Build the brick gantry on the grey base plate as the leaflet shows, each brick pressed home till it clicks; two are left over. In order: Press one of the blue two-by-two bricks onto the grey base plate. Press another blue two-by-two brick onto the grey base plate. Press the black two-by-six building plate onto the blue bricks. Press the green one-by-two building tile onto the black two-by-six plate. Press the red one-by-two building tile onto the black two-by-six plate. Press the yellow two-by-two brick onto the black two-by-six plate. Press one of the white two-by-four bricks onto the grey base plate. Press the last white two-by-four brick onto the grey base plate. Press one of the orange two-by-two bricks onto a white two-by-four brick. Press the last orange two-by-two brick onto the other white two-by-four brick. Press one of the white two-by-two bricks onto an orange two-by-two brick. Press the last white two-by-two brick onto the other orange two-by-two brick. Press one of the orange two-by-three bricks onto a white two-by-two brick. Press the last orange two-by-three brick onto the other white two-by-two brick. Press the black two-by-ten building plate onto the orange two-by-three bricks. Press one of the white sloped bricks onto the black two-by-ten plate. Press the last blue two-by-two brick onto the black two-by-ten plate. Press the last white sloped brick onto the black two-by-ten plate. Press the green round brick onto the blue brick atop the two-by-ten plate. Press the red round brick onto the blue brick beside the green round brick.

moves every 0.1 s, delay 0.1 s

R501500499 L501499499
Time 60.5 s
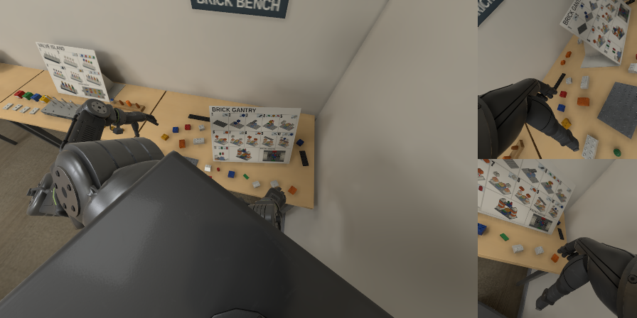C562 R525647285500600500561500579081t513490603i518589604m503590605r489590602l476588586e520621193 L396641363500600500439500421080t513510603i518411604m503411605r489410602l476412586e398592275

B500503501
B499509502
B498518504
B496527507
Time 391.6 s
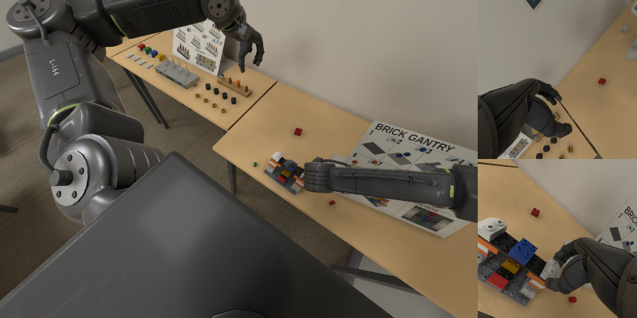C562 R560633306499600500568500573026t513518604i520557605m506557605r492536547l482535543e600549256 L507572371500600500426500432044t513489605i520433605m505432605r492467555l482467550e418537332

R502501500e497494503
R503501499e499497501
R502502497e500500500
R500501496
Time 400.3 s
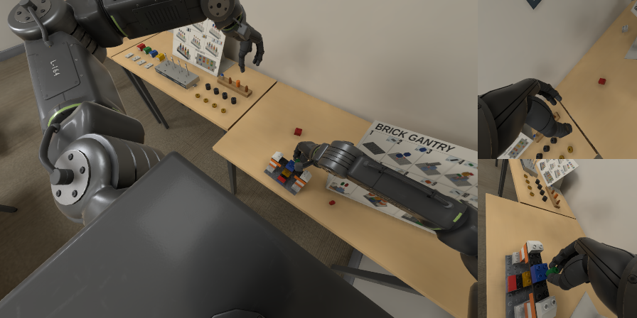C562 R551625316498600498495502600008t512527604i520546606m505547606r491535547l482535543e607572240 L507572371500600500426500432044t513489605i520433605m505432605r492467555l482467550e418537332

Rt501516495r500501500
hold
hold
hold
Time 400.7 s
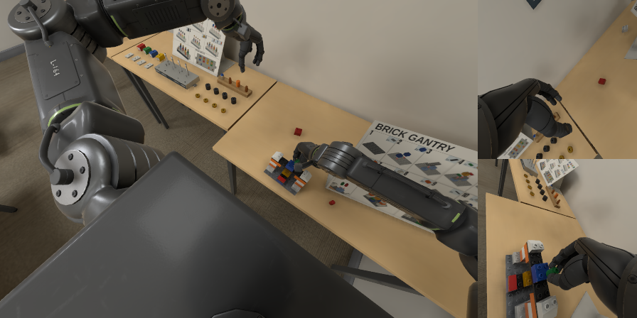C562 R551626316499600498495502600008t512526605i520546606m505547605r492536547l482535543e607573240 L507572371500600500426500432044t513489605i520433605m505432605r492467555l482467550e418537332

hold
hold
R500502499502499500500
R500504500504500499500
R500505500504500499500
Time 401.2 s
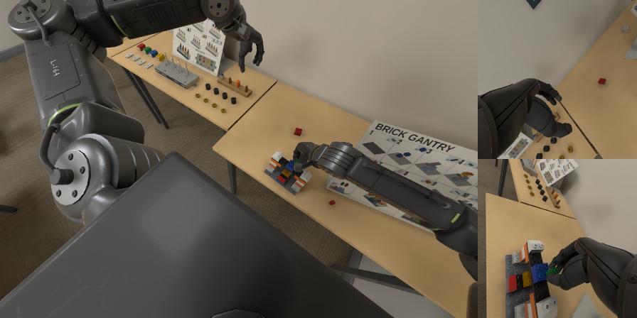C562 R551626316499600500494500600008t512526605i520546606m505547605r492536547l482535543e607573240 L507572371500600500426500432044t513489605i520433605m505432605r492467555l482467550e418537332

R501503499503500499500
hold
hold
hold
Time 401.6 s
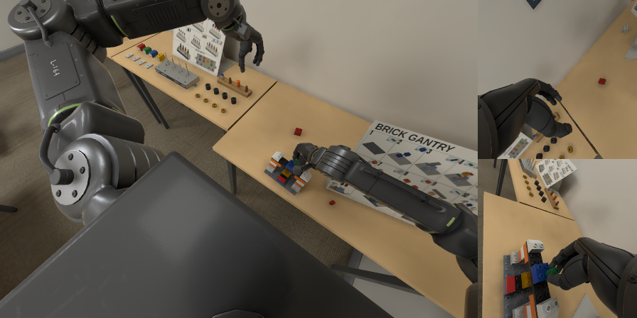C562 R551627316500600502494498600008t512526605i520546606m505547605r492536547l482535543e607574239 L507572371500600500426500432044t513489605i520433605m505432605r492467555l482467550e418537332

R500499499
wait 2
R500500499
R500501499500501500500
R500502499t501518494
R499502498
R499502499
